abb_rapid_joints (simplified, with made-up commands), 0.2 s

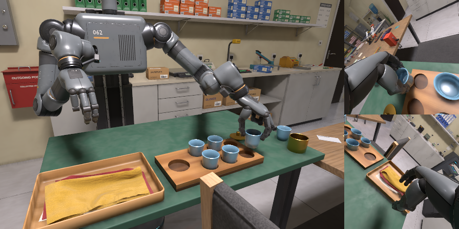R joints 2 16 -24 144 4 -103 22, 434 -151 179, 0 0 -100, 99 17 0, 61, tips 17 8 124, 27 85 125, 6 86 125, -13 40 67. L joints 20 46 -27 102 14 -88 76, 597 355 91, 0 1 -100, -71 -70 -1, 45, tips 17 -16 124, 26 -77 125, 6 -79 124, -13 -42 58. Torso joints 669. Base. Camera 1052 -159 381, -86 39 -34, 42 91 1
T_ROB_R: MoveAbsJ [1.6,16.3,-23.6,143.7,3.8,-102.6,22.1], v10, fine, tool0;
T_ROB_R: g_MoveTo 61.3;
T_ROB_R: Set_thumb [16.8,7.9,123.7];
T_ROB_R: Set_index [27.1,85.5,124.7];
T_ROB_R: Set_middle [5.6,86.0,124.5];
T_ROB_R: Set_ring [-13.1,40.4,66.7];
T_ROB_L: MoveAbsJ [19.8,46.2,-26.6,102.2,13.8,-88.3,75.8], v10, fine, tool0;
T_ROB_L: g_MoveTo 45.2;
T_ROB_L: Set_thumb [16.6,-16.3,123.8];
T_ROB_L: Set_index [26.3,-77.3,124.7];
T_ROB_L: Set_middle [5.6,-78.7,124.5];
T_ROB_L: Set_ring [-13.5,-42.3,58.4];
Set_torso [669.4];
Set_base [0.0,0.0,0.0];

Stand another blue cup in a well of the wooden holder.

T_ROB_R: g_MoveTo 61.5;
T_ROB_R: Set_thumb [16.9,7.7,123.7];
T_ROB_R: Set_index [26.8,85.7,124.7];
T_ROB_R: Set_middle [5.6,86.2,124.5];
T_ROB_R: Set_ring [-13.2,40.4,66.8];
T_ROB_L: MoveAbsJ [22.0,43.5,-29.0,100.4,12.1,-89.1,77.1], v150, fine, tool0;
T_ROB_L: g_MoveTo 30.2;
T_ROB_L: Set_thumb [16.8,-23.0,123.3];
T_ROB_L: Set_index [26.4,-75.2,124.4];
T_ROB_L: Set_middle [5.6,-75.2,123.8];
T_ROB_L: Set_ring [-13.3,-41.8,58.8];
